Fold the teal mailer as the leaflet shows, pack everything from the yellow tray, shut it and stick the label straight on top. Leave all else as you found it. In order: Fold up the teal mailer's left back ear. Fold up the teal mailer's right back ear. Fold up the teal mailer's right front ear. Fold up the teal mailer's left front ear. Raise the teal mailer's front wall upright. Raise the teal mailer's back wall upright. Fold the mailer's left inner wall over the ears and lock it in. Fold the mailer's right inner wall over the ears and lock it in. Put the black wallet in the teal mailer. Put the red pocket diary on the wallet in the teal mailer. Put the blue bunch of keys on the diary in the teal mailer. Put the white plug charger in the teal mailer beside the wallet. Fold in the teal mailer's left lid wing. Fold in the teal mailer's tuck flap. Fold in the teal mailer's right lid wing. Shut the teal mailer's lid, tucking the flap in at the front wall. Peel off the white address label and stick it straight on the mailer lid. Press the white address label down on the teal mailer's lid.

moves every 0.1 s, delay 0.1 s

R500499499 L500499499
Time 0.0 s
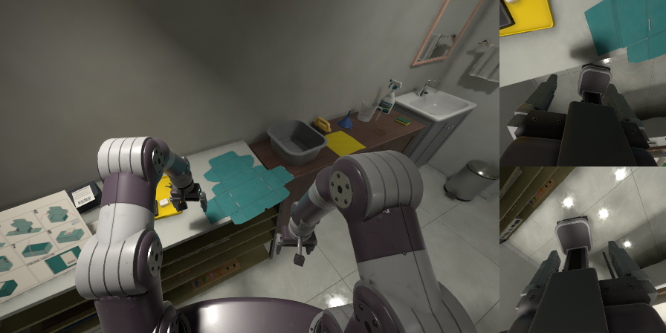C544 R536673325500600499600500500094e540551296 L442670365501600499600499499094e446561318 E500544

B502498503
B506492509
B511483518
B517474528
B523467536
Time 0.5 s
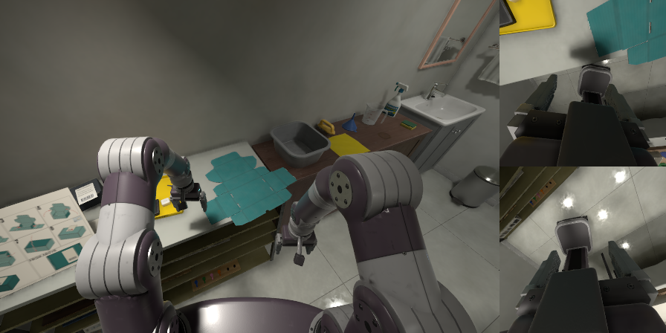C544 R536672325501600499600499500094e541552296 L443670366501600499600499499094e447561319 E500544

B529461543
B533455550
B536451555
B539448559
B540446561
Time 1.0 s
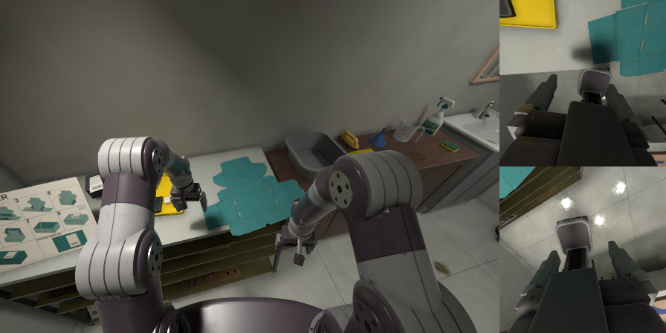C544 R536672325500600499600500500094e540552297 L442669366501600499600499499094e446561318 E500544

B541445562
B540446561
B539448559
B536451555
B532455549
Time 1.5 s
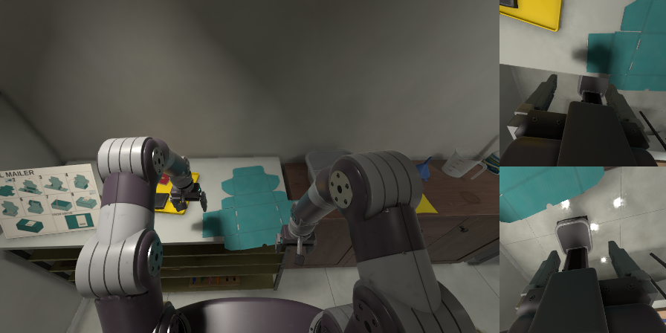C544 R535673325500600499600500500094e538552294 L442669366501600499600499499094e444561317 E500544

B528461543
B524468536
R498499498 B518475528
B512482520
B506491510
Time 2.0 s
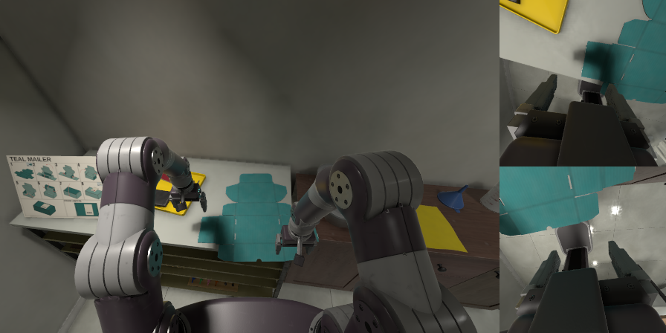C544 R535673324500600499600500500094e539551296 L441670365500600499600500499094e445561317 E500544

hold
hold
hold
hold
hold
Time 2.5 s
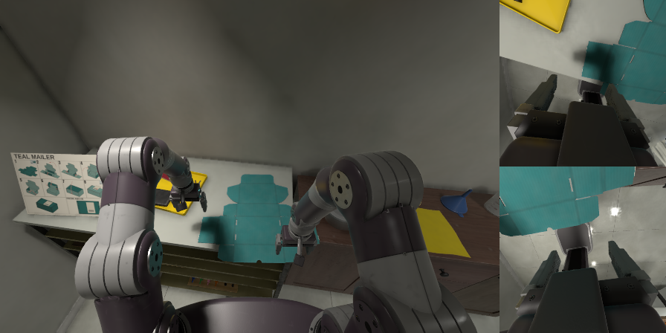C544 R536672325500600499600500500094e541551297 L442669365501600499600499499094e446561318 E500544

hold
hold
L500499498
hold
hold
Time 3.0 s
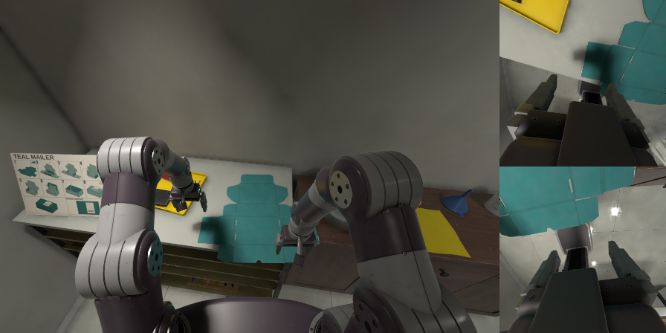C544 R536673325500600499600500500094e540551296 L442670365501600499600499499094e446561318 E500544

E505510
E517531
E530553
E534560
E526545
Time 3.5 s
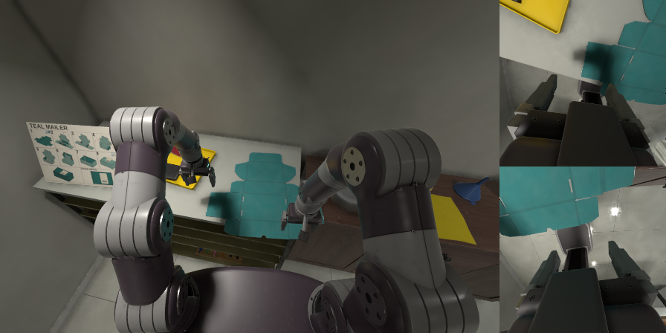C552 R543670323500600499600500492094e545549295 L453667371501600499600499492094e453558323 E505552

hold
hold
hold
hold
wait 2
R500505515500500502500 L507506505500500501500
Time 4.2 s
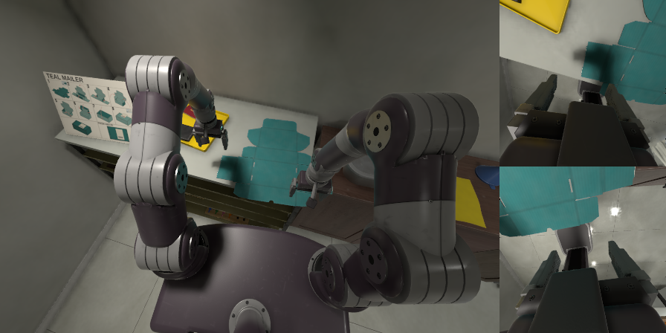C559 R549668322500600499599500485094e549547293 L462665376501600499599499485094e459556328 E509559

R500510533501500503460 L515514511501500502460
R500514546501500503460 L520519515501500502460
R500515551501500504460 L522521517501500502460
R500516552502500504460 L522521517501500502460
R500515552502501504462 L522521517501500501460
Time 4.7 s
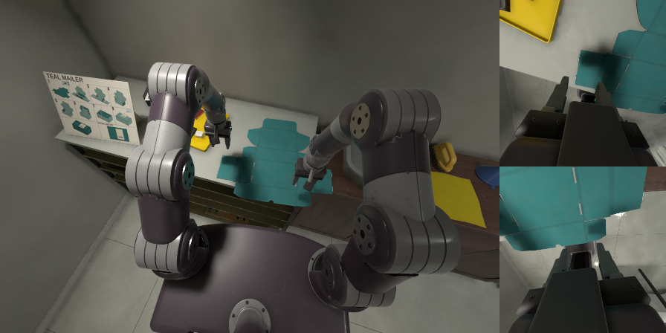C559 R549674340495600499599505485038e551556306 L470673382497600500599503485053e465564334 E509559

R499515552502501504500 L522521516501501501476
R499516553502500503500 L522522516501501502500
R500516553502500503500 L522522517
R500516552502500504500 L520523516501500501500
R499521549503500504500 L515528513501500502500
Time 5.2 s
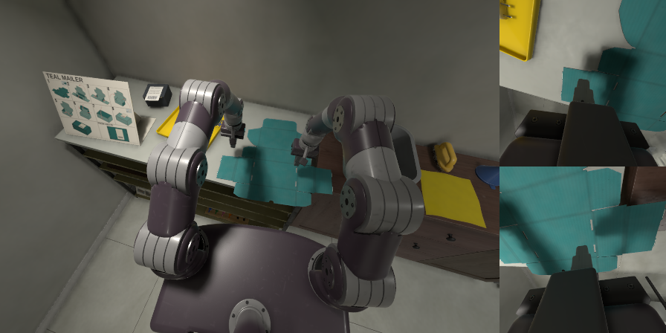C559 R548683368489599500598511485000e553573322 L482685391494600500599506484000e473579342 E509559

R499527543503501504500 L510530509
R498533527 L504530504501500501500
R497536511 L499527501
R497530502502500501500 L498523499
R499521499 L499518499
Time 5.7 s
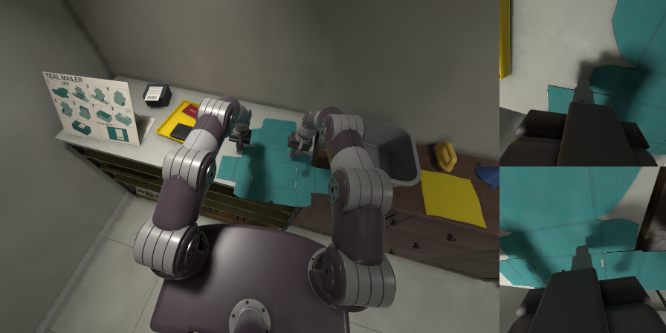C559 R547699385483599502597517484000e554596332 L486702395491600500598509484000e477596345 E509559

R500511499501500500500 L499510499501500500500
hold
hold
L505502499
L510502499
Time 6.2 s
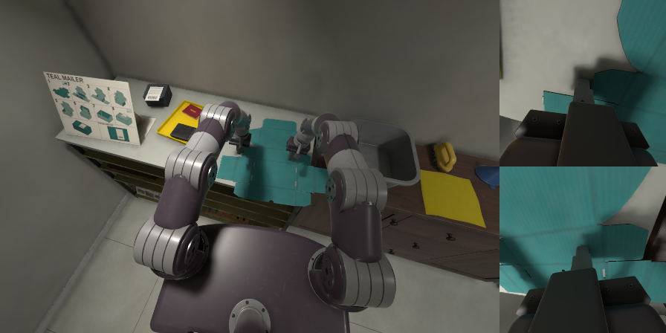C559 R547705387483598503597518484000e555601334 L486706396491600501598509484000e477600347 E509559

L511501499
L508501499
L506498499
L505496499
L505491499
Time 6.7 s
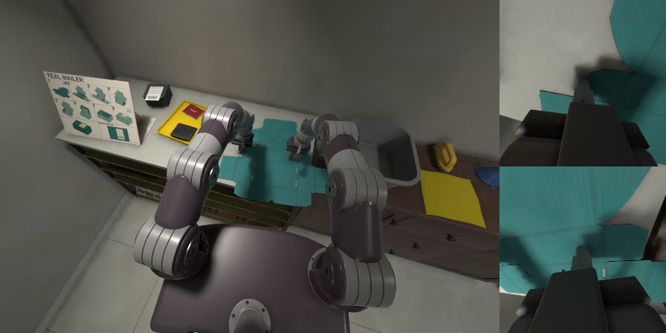C559 R548705386483599503597517484000e555601334 L489706396490600501598510484000e480601346 E509559

L506487498
L507483498500500498500
L509481498500500496500
L513479497499500495500
L517479496499500494500
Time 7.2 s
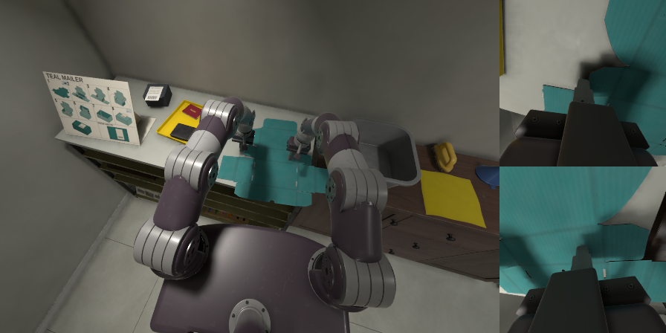C559 R548705386483599503597517484000e555601333 L490700395491600501598509484000e479595345 E509559

L523483495499500493500
L528489495499500492500
L532497494499500492500
L532502495499500492500
L529508495499500491500
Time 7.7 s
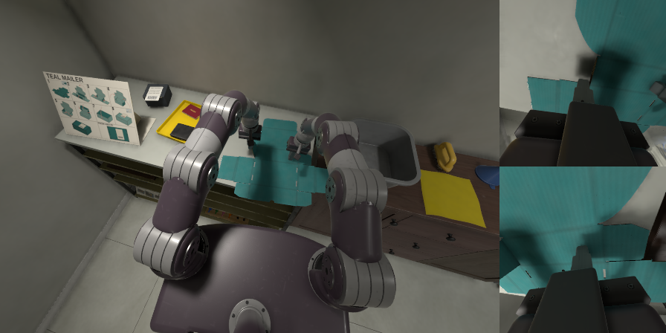C559 R548705386483599503597517484000e555601334 L501692394502600500599498484000e482590343 E509559

L525513495499500491500
L521517496499500492500
L517519497499500493500
L511520498499500494500
L506518498499500495500
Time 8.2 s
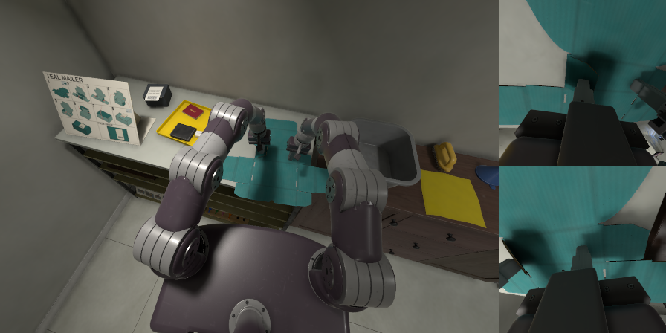C559 R547705386483598503597517484000e554601333 L514699392516599498597483485000e485597344 E509559

L501511499
hold
hold
R505489497499500498500
R514477496499500495500
